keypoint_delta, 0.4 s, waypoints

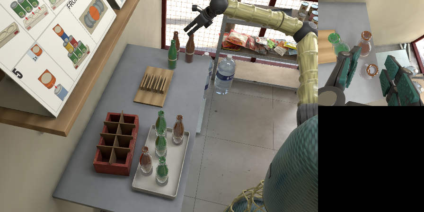R 177 929 1302, -46 82 35, 61 0 79, 48. Camera 1167, 0 77 63, 100 0 0

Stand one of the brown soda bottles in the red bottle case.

R508503512499497505501497503
